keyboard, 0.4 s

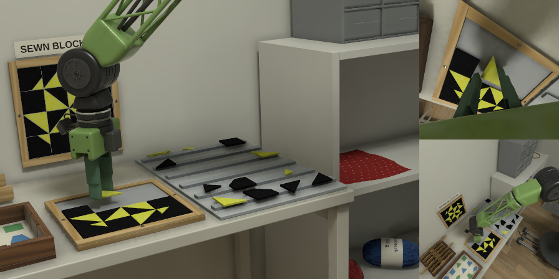R -227 410 1128, -1 100 1, 33 -1 95, 34. Base. Camera 442, -1 27 96, 100 5 0

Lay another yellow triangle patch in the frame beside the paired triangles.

> a1 f3 s24 q1 x5
